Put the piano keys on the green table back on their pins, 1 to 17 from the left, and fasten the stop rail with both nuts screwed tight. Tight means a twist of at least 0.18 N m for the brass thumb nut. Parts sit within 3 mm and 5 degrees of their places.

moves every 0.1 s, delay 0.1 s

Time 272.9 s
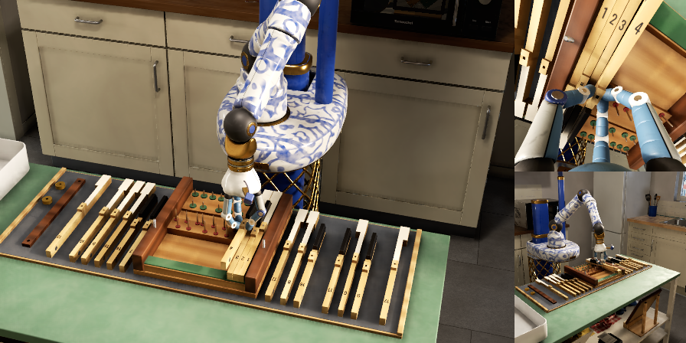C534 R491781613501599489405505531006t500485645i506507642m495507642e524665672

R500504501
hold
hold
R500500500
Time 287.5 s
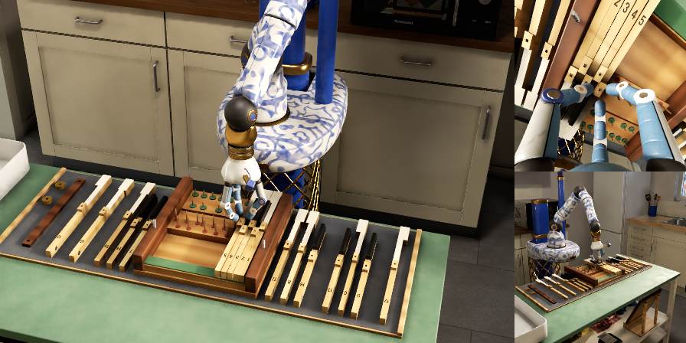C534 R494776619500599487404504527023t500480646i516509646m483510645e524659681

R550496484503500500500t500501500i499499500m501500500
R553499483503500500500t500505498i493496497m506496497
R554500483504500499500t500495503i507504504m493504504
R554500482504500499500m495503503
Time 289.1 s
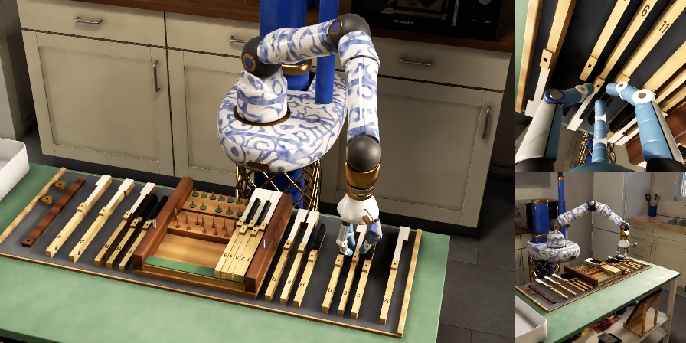C534 R555786599500600501404500528022t500481647i516509647m484509646e553686671

R500499500500500500500
hold
R500500500
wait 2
R500503500
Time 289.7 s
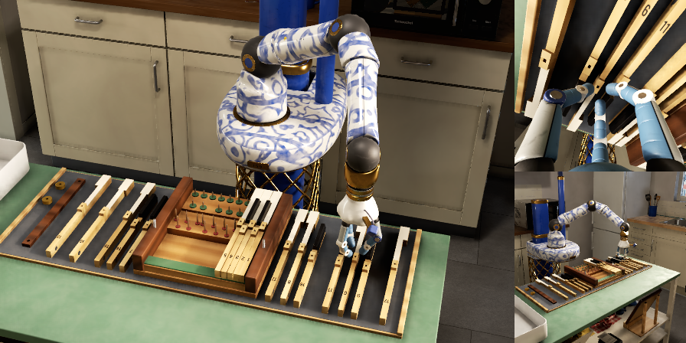C534 R555786599500600501404500528022t500481647i516509647m484509646e553686671

R500507500
R500511500
R500511500500501499500
R499510500
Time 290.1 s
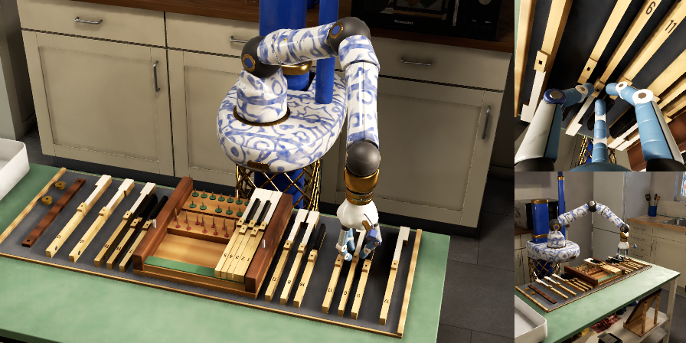C534 R556790599501600501404501529022t500481647i516509647m484509646e553688670

R499507500
R500504500
hold
hold
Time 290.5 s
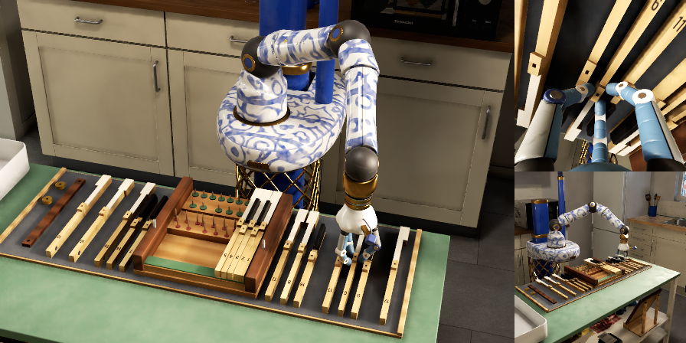C534 R556792599501600501404501529022t500481647i516509647m484509646e553689670

Rt500503500i497499500m502499500
Rt500505500i496498500m504498500
Rt500505500i495497500
Rt500501500i495497500m504497500
Rt500502499i498498499m501499499
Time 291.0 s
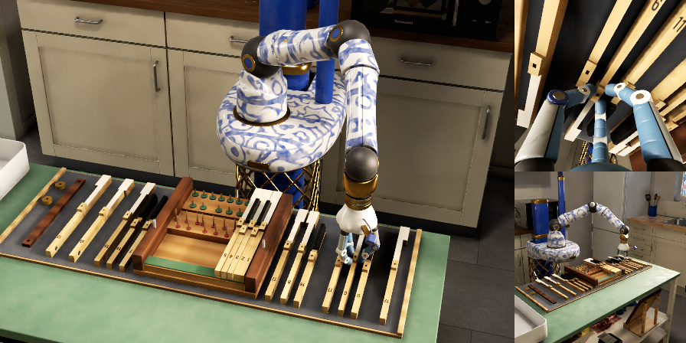C534 R556792599501600501404501529015t500484647i513508647m487509647e553689670

Rt500511494i489492492m511493493
Rt500520489i480487485m520487486
Rt500522488i479486484m521486485
Rt500524486i484485487m515486487
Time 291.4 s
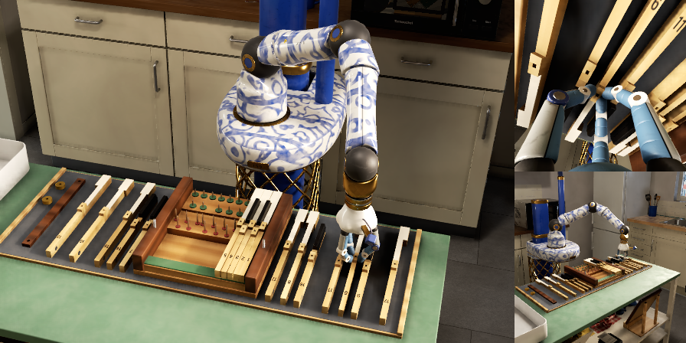C534 R556792599501600501404501529005t500485646i505506643m494507643e553689670

R499497500i481486484m518486485
R499494500t500522488i482486485
R500488500m518486486
R500485500t500521488m517486486
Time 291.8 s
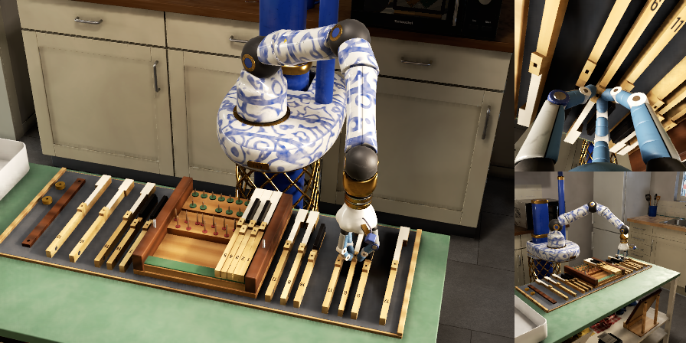C534 R555791599501600501404501529005t500486646i505507643m495507643e553688670

R500483500
R499484500i483486486
R500488500m517487487
R500493500
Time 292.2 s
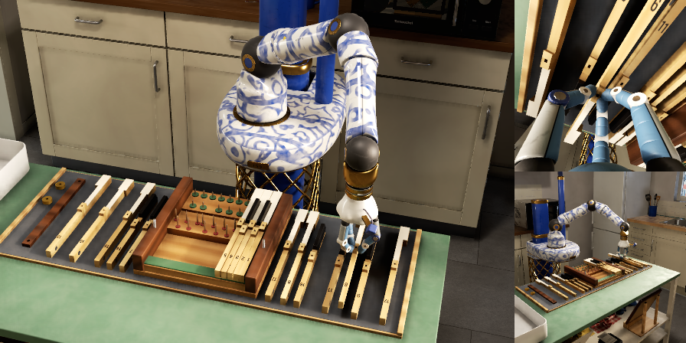C534 R555784599501600501404501529005t500486646i505507643m495507643e552685672

Rt500520488m516487487
hold
hold
R499492500
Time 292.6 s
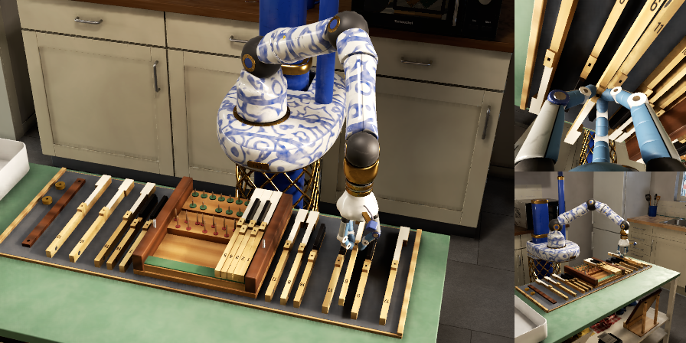C534 R555783599501600501404501529005t500486646i505507643m495507643e552685672

R496483501
R487473505499500500500m517486486
R475469509t500521488
R462473513498500500500
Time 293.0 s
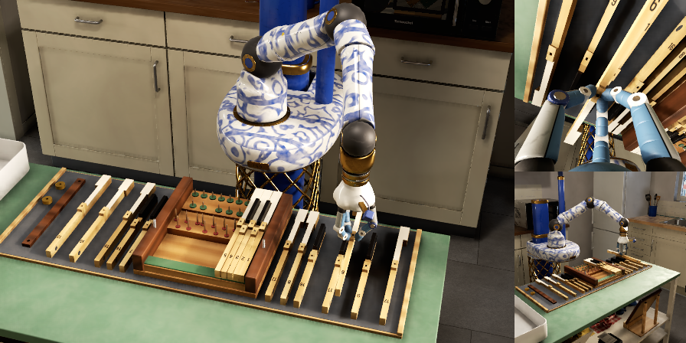C534 R550774601501600500404501529005t500486646i505507643m495507643e549677675

R452482516498500500500
R446490517497500500500e481476512
R445496518497500500500
R444499518497500501500
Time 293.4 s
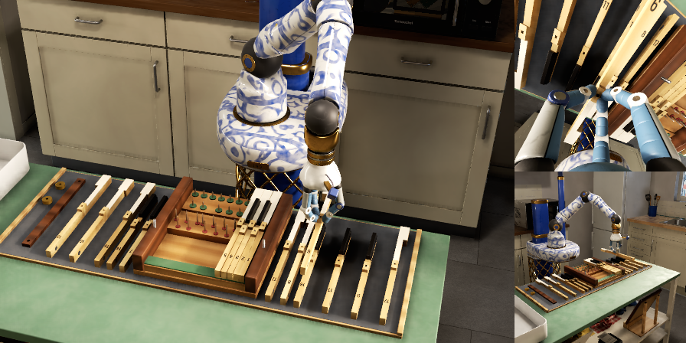C534 R529769607502600495404504529005t500486646i505507643m495507643e541667681

R444500519498500501500m516487487
R444500519498500501500
R445500518497500500500
R448501517
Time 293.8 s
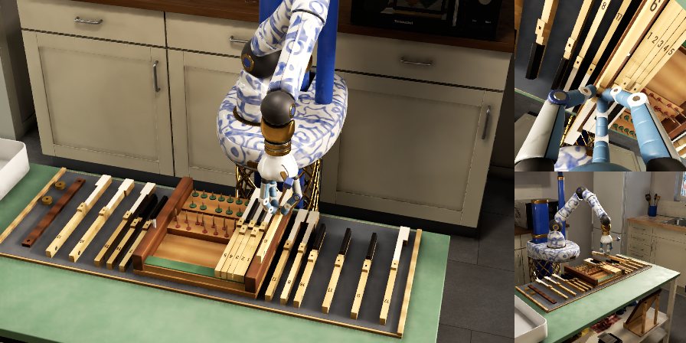C534 R506769615502600491404505528005t500486646i505507643m495507643e529659683

R452502516498500500500
R460505513
R469507510499500501500
R480509507
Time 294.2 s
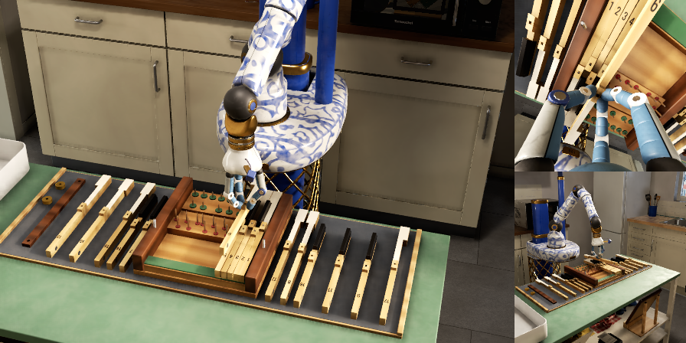C534 R489771620502599489404506528005t500486646i505507643m495507643e521657682

R489508504
R495505502
hold
hold
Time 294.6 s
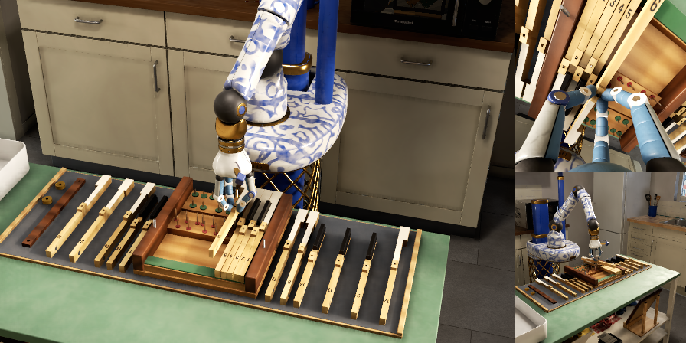C534 R486773621502599488404505528005t500486646i505507643m495507643e519658680

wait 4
R500501500
R501503500499501500500
R501504500
R500504500
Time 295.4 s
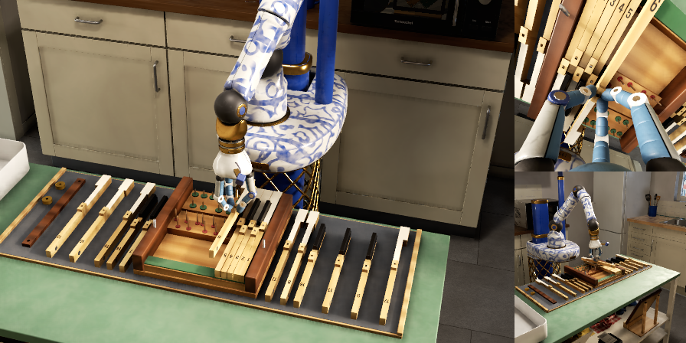C534 R487774621502599488404505529005t500486646i505507643m495507643e519658680

R500504500
R500505500
R500505500
R500505500
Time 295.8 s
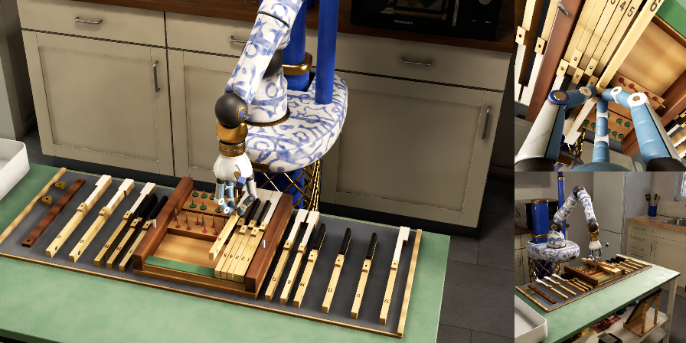C534 R487776621502599488404505529005t500486646i505507643m495507643e519659679

R500504500e503503496
R500504500t500520489
R500504500
R500505500
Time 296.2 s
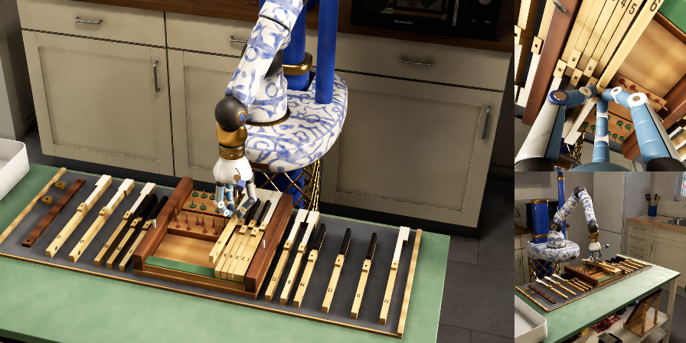C534 R486778621502599488404505529005t500486646i505507643m495507643e520660677

hold
R500502500
R500500500
hold
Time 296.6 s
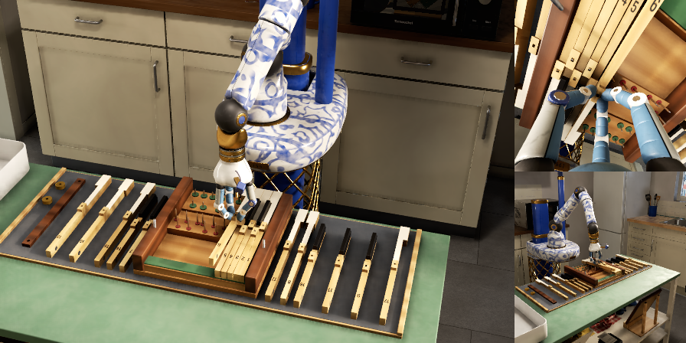C534 R486780621502599488404505529005t500486646i505507643m495507643e520660677

hold
Rt500511495i491493494m509493494
Rt500501500i499500500m501500500
Rt500499500i501500500m499500500
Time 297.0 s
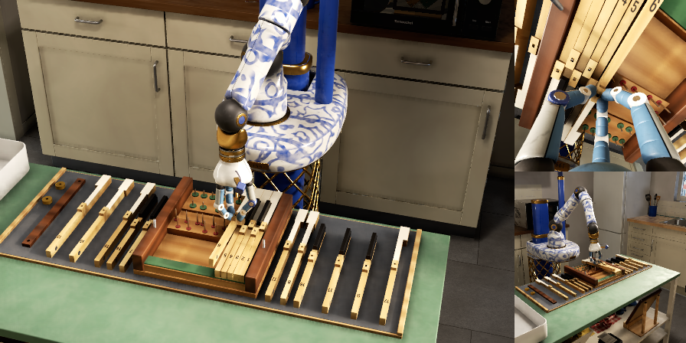C534 R486779621502599488404505529006t500486646i506507644m494507643e520660677

Rt500498500i501500500m499500500
Rt500498499i501500499m498500499
Rt500497500i502500499m498500499
R501500500t500491500i510503500m490503501
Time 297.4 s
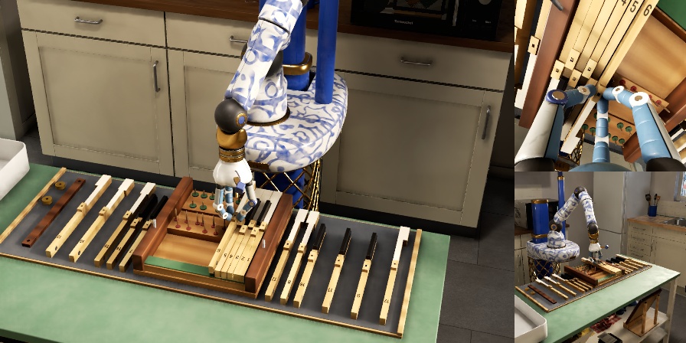C534 R486779621502599488404505529011t500484646i508509644m492509643e520660677

Rt500490501i513504502m487503503
Rt500489501i511503502
Rt500498501i505501502m495501502
Rt500502500
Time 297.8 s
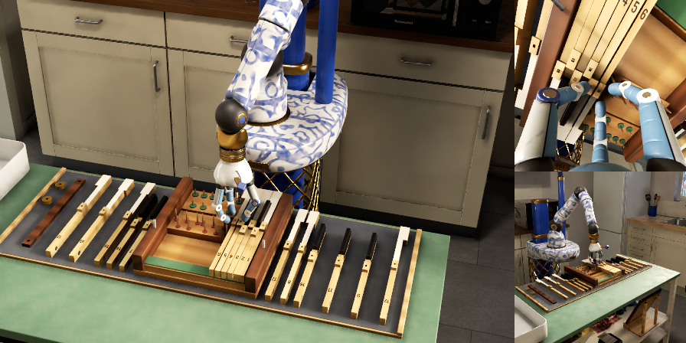C534 R487779621502599488404505529033t500474647i520512646m480512646e520660677

hold
hold
hold
R496495502t500501500i499499500m501499500
R491491507499501499500t500505498i493496497m507496497
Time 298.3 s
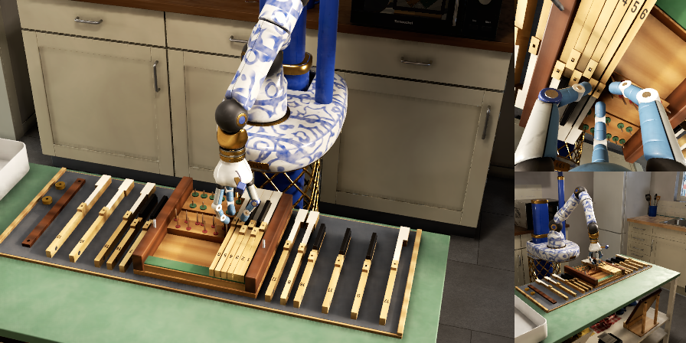C534 R486779622502599488404505529031t500477646i520512646m480512647e519660677

R481490516497503496500t500502500i499499500m502499500
R470492524495505494500t500503499i496497498m504497498
R462495530492507491500t500508497i490494495m510494495
R459499533491508490500t500501500i499500500m501499500
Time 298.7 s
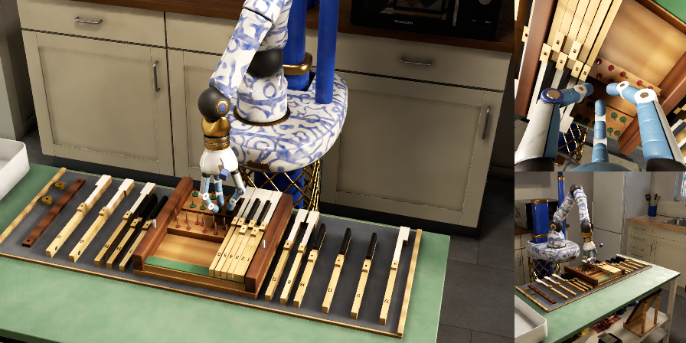C534 R478776628507598482407513533021t500480645i516509645m485509645e512656681

R458500534490509489500t500503499i496498499m504498499
R459500533489509488500t500495503i506504504m493504504
R459500534489509488500i505503503e461504502
R459501534490508489500
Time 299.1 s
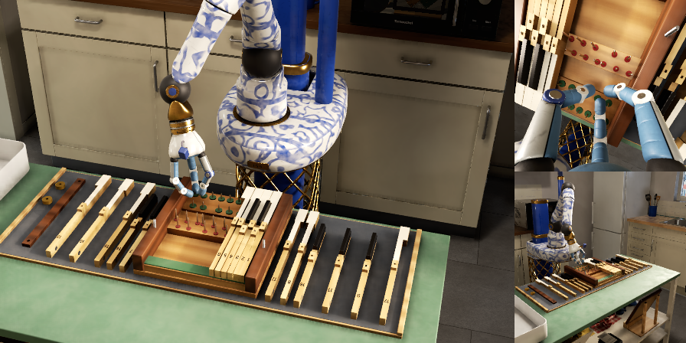C534 R459775643521591463417536542021t500480646i515509646m484509646e490653687

R461504532491507490500t500499500
R465508529492507491500
R473513522494505493500
R482516515496503496500
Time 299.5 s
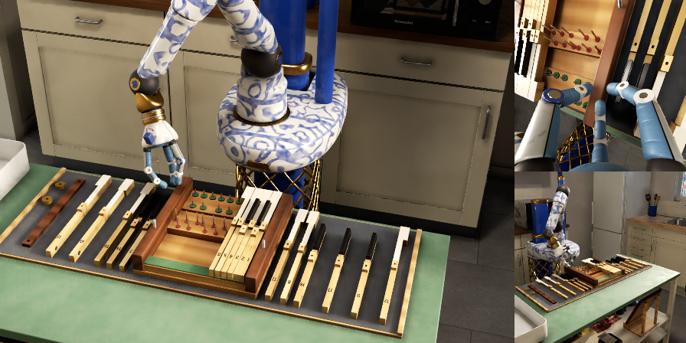C534 R445778655528582451427551545025t500480646i517510647m482510647e474659685

R490516508498502498500
R496512503
R499507501
hold
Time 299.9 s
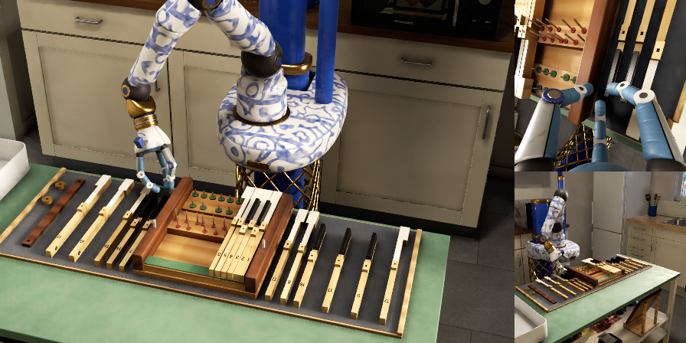C534 R442783657528581448428554545025t500480646i517510647m482510647e468664682

hold
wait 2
R500503501
R500507501
R500510501
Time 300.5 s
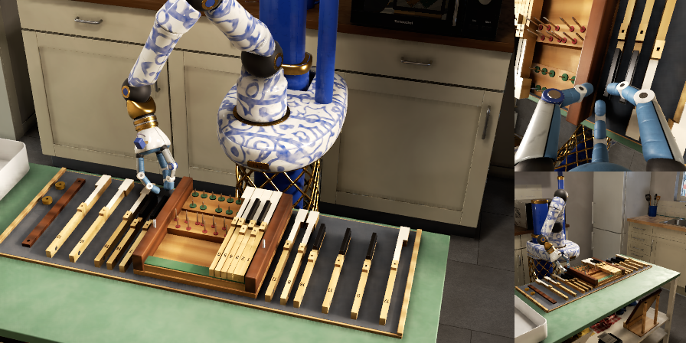C534 R442784657528581449428553545025t500480646i517510647m482510647e467665682

R500510500
R500509500
R499507499
R498504496
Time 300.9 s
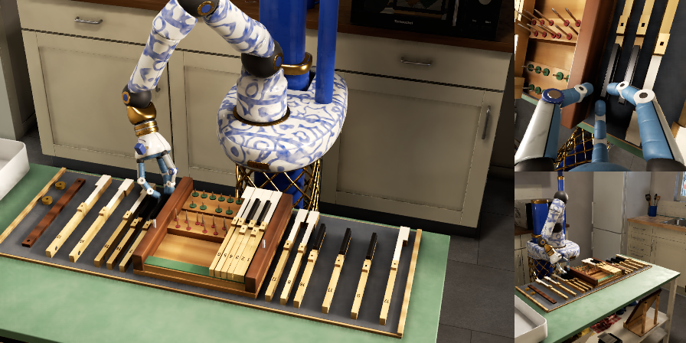C534 R442788657528581449428553545025t500480646i517510647m482510647e465667680

R498501491
R496500485
R494500479
R492500475
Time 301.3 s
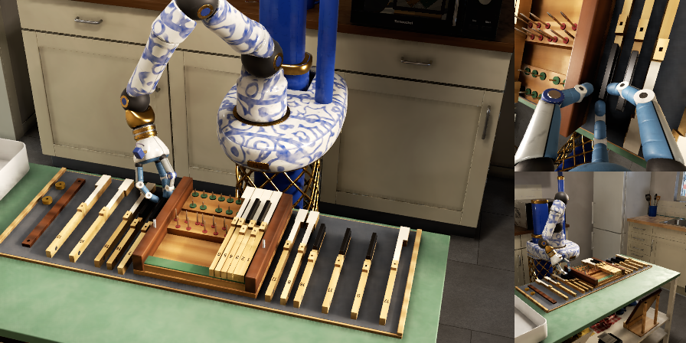C534 R441789654528581449428553545025t500480646i517510647m482510647e465668679

R492500473e505507489
R492500473
R492500473
R492499473
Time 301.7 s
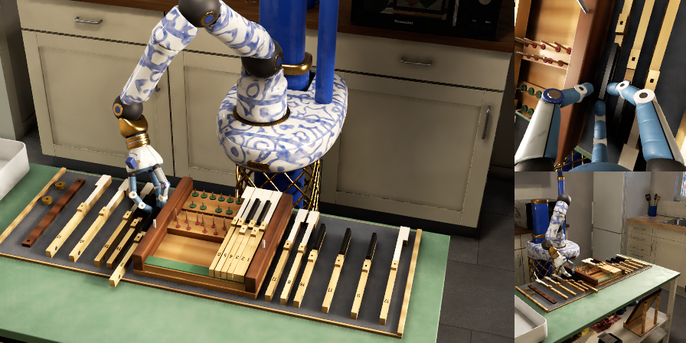C534 R438789643529581449428553545025t500480646i517510647m481510647e466671675

R492500472
R492500472
R492500473
R492499475
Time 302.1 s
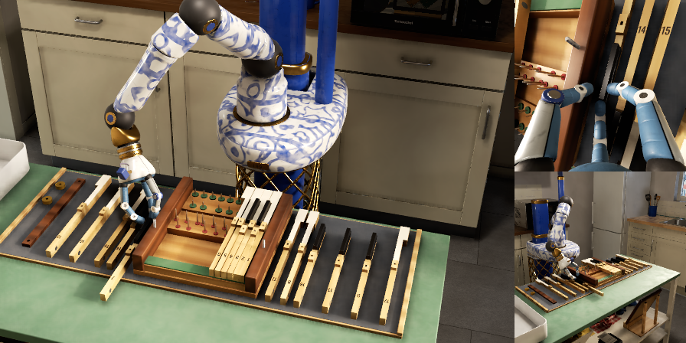C534 R434789630529581449428553545025t500480646i517510647m481511647e467676670

R493499476
R494500480
R495500483
R496500488
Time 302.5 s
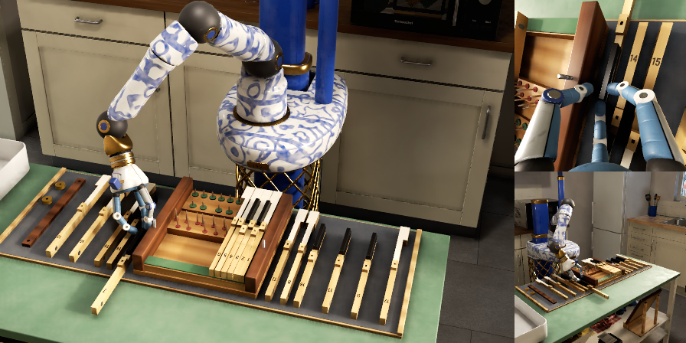C534 R431789621529581449428553545025t500480646i517510647m481511647e466679668

R498499492
R499498497
R500496501
R500489502m501500499
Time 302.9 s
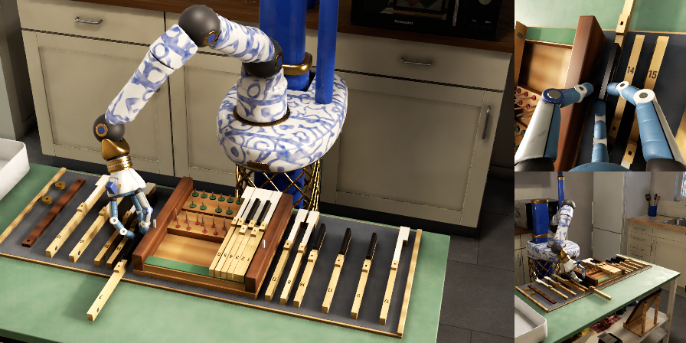C534 R430789618528581449428553545025t500480646i517510647m481510647e467679667

R499482499e508492502
R497478491501499500500
R496478483502498501500
R494485480506496505500
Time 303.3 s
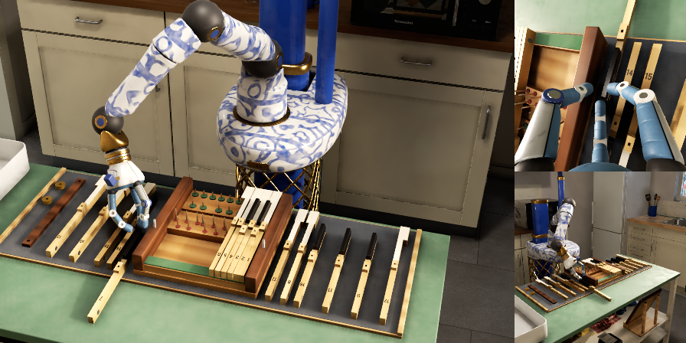C534 R429781616528582450428553545025t500479646i517510647m482510646e470676668

R495492479511494509500
R495497480514493511500
R496499482514493511500
R496499483513493511500
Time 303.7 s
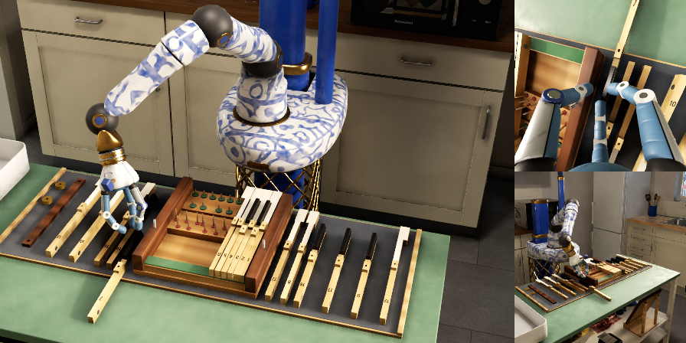C534 R427779608522591465419537545025t500479646i517510647m482510646e476681661

R497499484514493512500
R497499484514493512500
R497500484514492511500
R496500484513492511500
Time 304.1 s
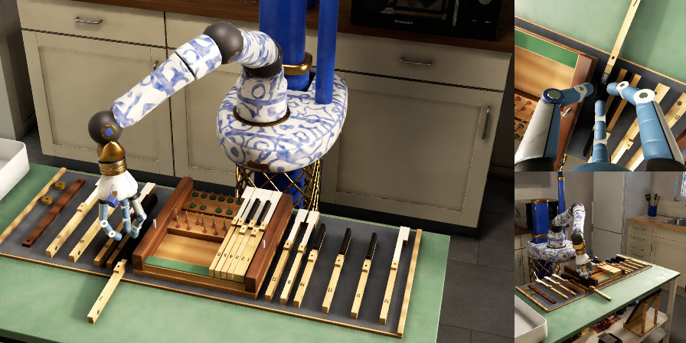C534 R425778602509599486410514541025t500479646i517510647m482510646e481689654

R496500484513492511500
R496501482514493511500
R496504480513493511500
R495512480509495508500
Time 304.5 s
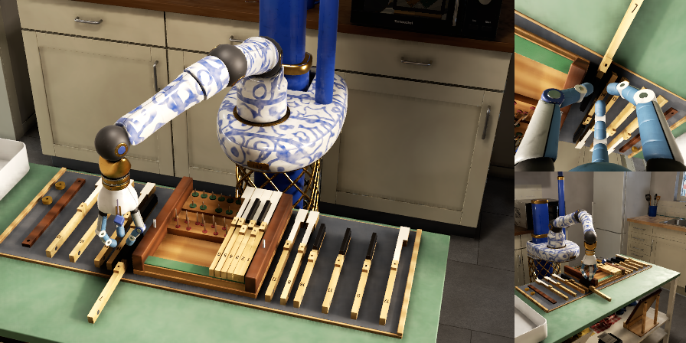C534 R423779595495600506405493531025t500479646i517510647m482510646e481703649

R495518483
R496520490
R498517496
R500509499
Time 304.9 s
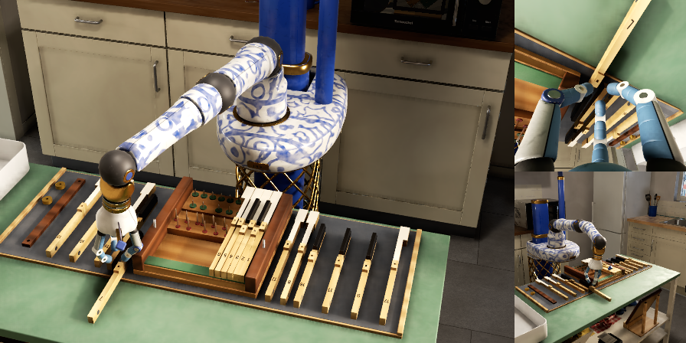C534 R421786590489599512405487527025t500479646i517510647m482510646e475715648

R500503499
R500500500500500500500
hold
hold
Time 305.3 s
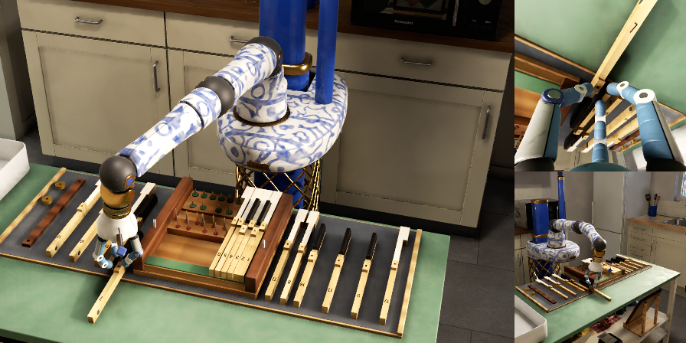C534 R421787590489599512405487528025t500479646i517510647m482510646e475715648

hold
R499503500499500499500
R498508500
R498511501499500498500
R499512501499500498500
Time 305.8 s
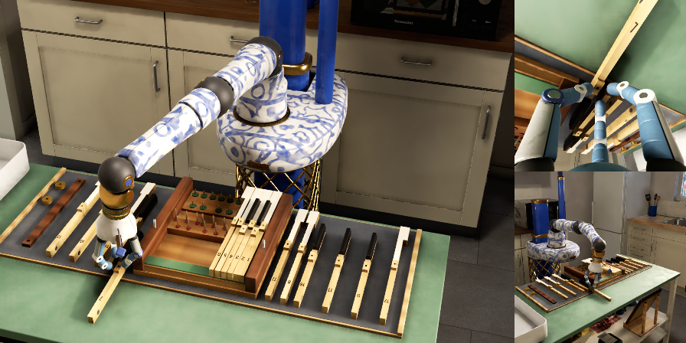C534 R421789590491599511405488528025t500479646i517510647m482510646e473717648

R500510501
R500508500
R500504500
hold
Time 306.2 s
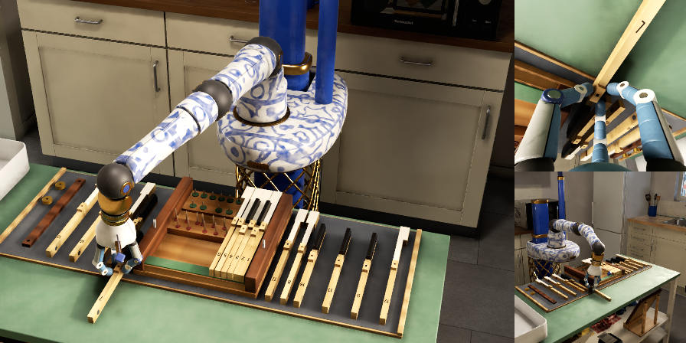C534 R420793590492599510405490528025t500479646i517510647m482510646e473718648

hold
Rt500502500i497498500m501499500
Rt500505500i496497500m506496500
Ri495497500m508495501
